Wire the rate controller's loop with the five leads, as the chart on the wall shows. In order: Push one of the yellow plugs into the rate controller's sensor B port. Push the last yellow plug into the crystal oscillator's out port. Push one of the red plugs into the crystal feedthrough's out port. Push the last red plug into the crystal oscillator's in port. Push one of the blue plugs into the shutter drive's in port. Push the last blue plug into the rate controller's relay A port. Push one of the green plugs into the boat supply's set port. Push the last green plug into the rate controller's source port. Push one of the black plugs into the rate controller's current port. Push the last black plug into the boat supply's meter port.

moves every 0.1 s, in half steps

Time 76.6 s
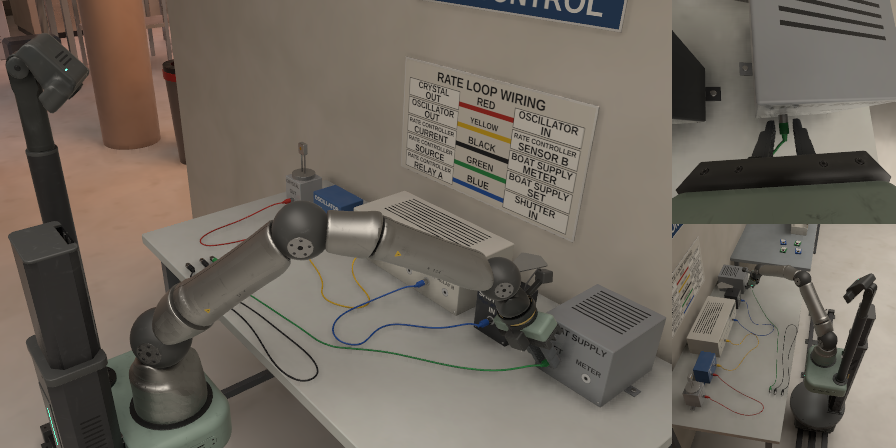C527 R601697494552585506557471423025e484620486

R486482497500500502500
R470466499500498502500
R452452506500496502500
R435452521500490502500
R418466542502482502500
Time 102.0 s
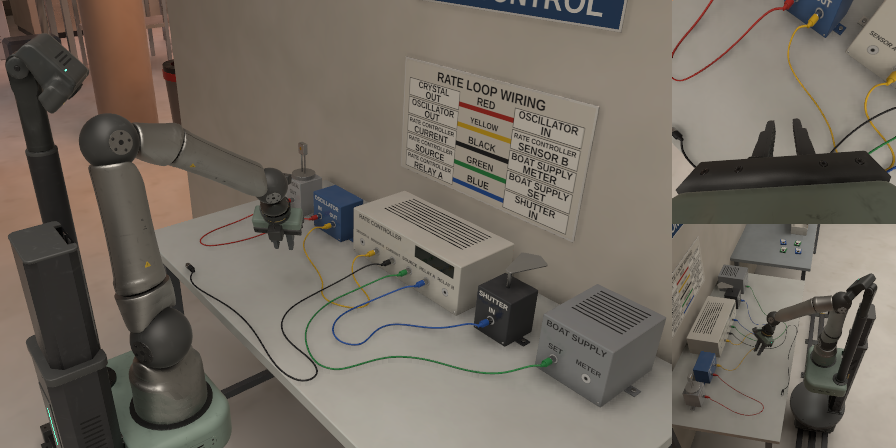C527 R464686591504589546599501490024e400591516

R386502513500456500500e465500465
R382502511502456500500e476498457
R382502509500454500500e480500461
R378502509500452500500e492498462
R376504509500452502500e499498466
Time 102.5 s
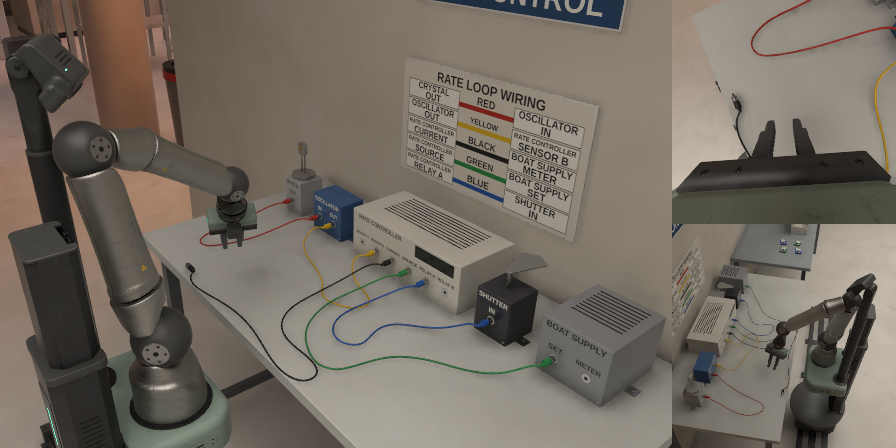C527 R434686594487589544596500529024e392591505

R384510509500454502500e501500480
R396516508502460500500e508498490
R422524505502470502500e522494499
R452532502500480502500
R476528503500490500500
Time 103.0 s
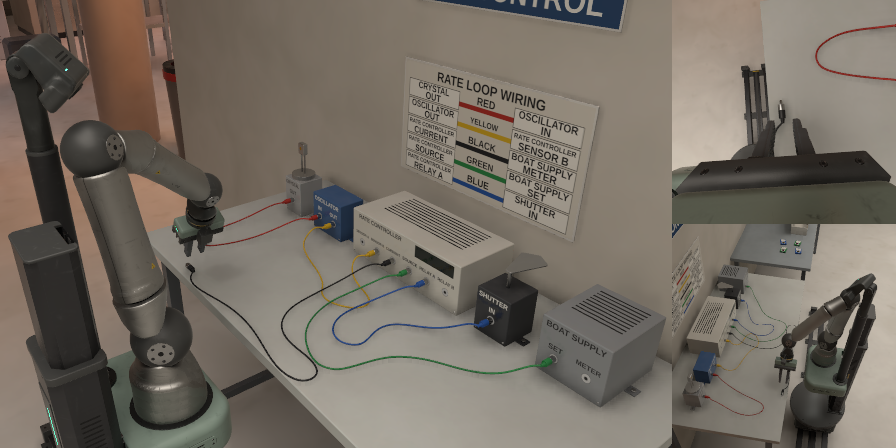C527 R409693595472588538581500559024e396590503

R492518500
hold
R502502500
hold
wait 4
R502500502
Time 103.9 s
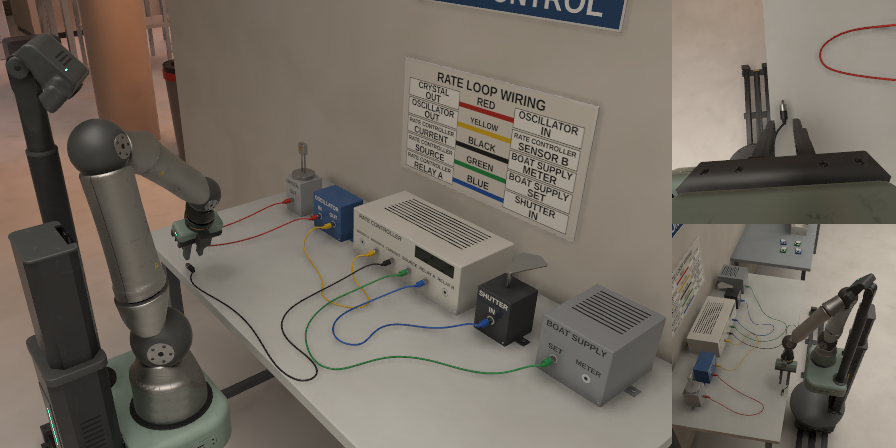C527 R409694595472588538580500560024e399590504

hold
hold
hold
R496512504
R494526508
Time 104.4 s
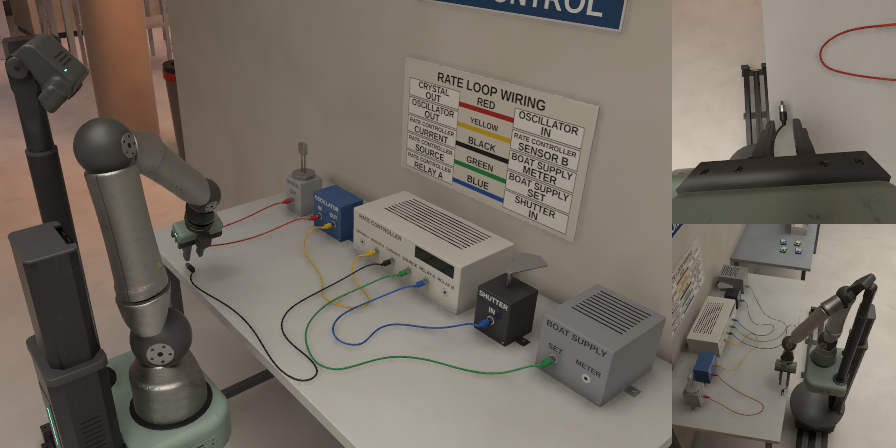C527 R409696596473588538580500560024e402589505

R492536510498500500500
R489540512
R489536516
R489528514502500502500
R490520508
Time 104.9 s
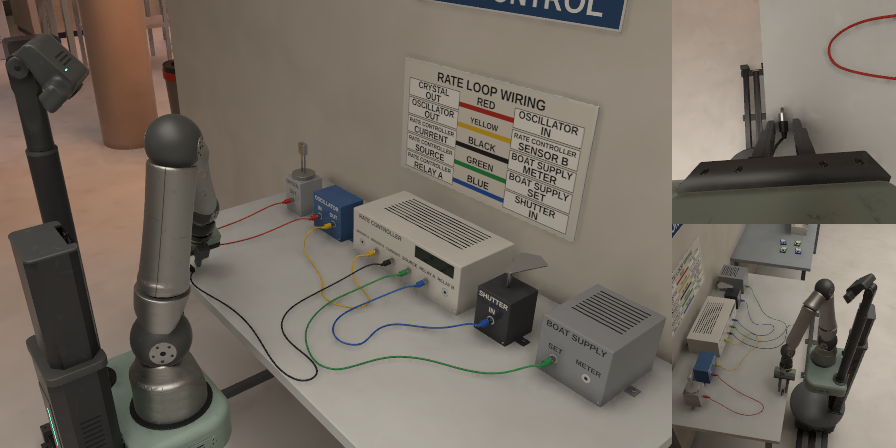C527 R406705599472588537580500560024e429590512

R496514504
R498508502
hold
hold
R500500500500500500476
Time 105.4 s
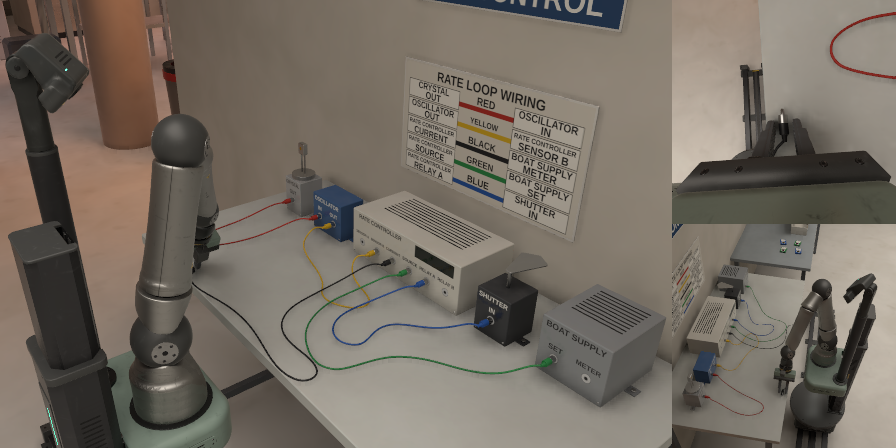C527 R405707600472588538580500559019e431591514

hold
R500500500
hold
R500490500
R502474500
R504456500500502498500e423486467
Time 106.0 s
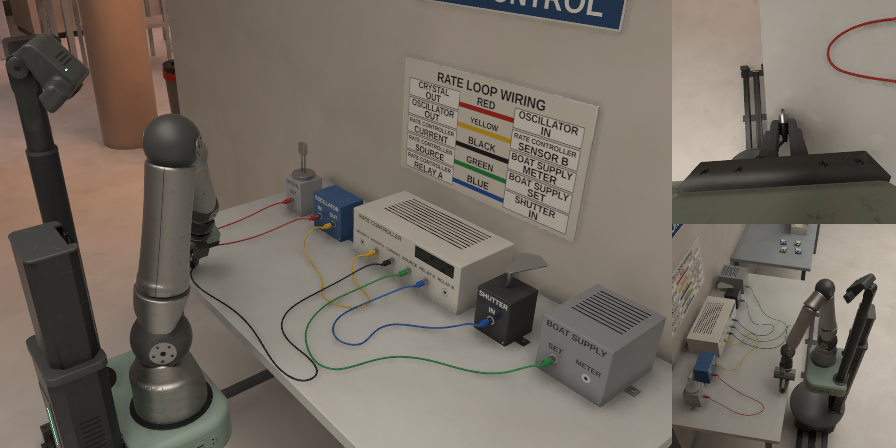C527 R406703600472588538581500559013e428590512

R510440498e368488462
R518426495500504500500e354498460
R544420492502512500500e376510461
R569424485502518498500e407514470
R591440478502522496500
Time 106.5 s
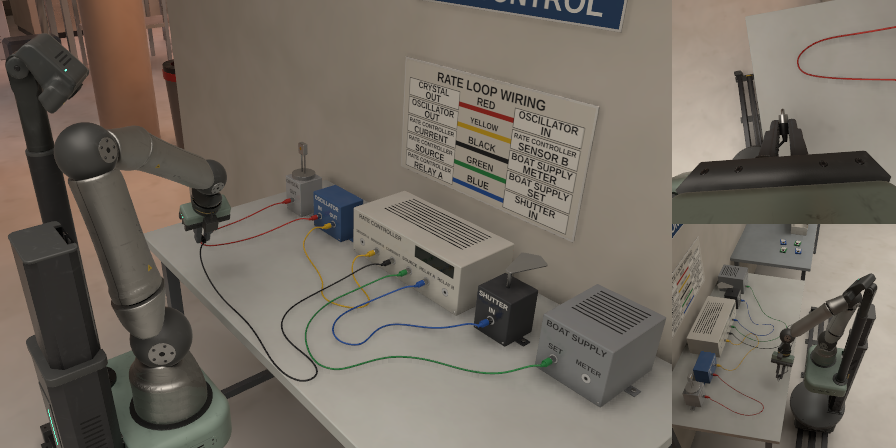C527 R418683597478588542586498550013e395591501

R605456476502526494500
R609464475502528494500
R609466475502528494500
R609466473500526494500e501500514
R609466471500526494500e507500518
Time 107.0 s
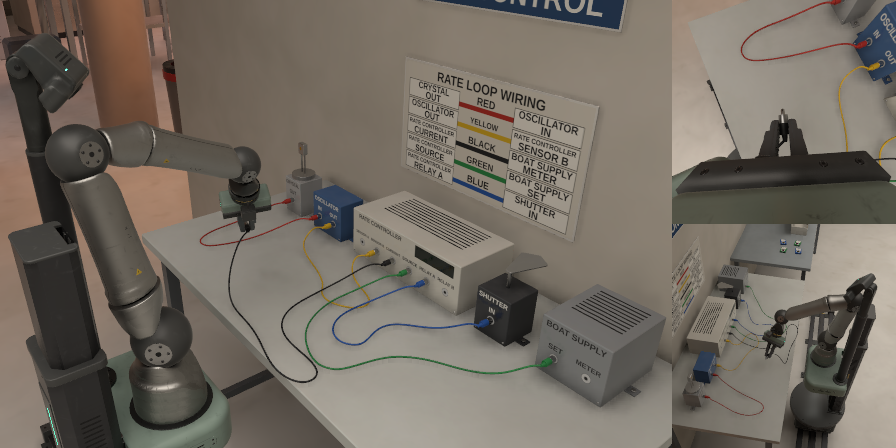C527 R445673591492588546595493529013e390592502

R609470469500528494500e515498513
R609474463500528494500e520496511
R606478457502526494500e524494511
R604484454502526494500e528494509
R602490450500526494500e532494507
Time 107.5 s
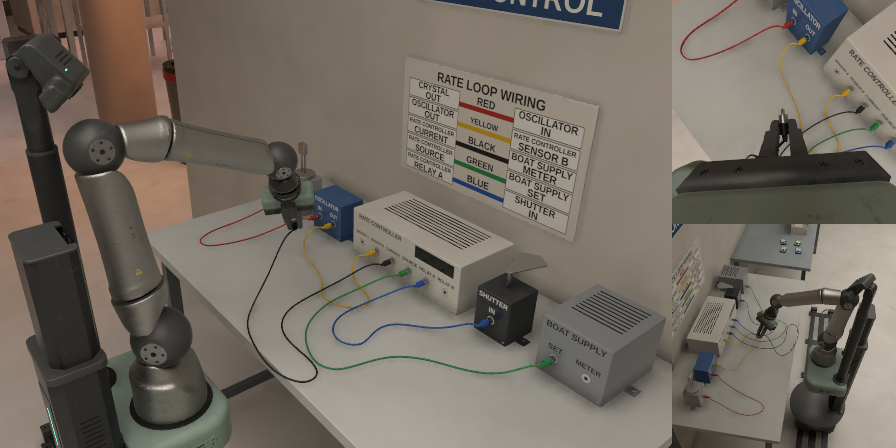C527 R475666580509588547599488504013e397590505

R602492446498524494500e538494504
R600496440500524494500e540496502
R597502436500524494500
R593506432498522494500
R591512430498522496500
